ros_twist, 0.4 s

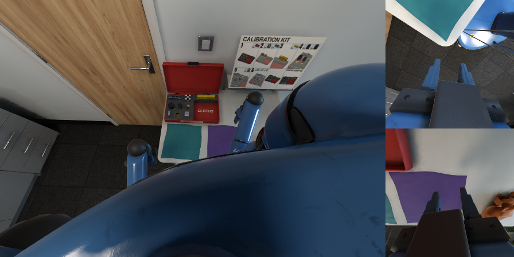R 333 -443 115, 0 -1 -100, -20 -98 0, 44. L 308 131 111, 0 0 -100, -100 0 0, 40. Base. Head -22 66. Camera 86 -22 864, 38 -15 -91, -37 -93 0

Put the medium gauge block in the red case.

right_twist: {linear: {x: 0.000, y: 0.000, z: 0.000}, angular: {x: 0.00, y: 0.00, z: 0.00}}
right_gripper: {position: 0.044}
left_twist: {linear: {x: 0.000, y: 0.000, z: 0.000}, angular: {x: 0.00, y: 0.00, z: 0.00}}
left_gripper: {position: 0.040}
cmd_vel: {linear: {x: 0.000, y: 0.039}, angular: {z: -0.167}}
head: {pan: 0.00, tilt: 0.00}
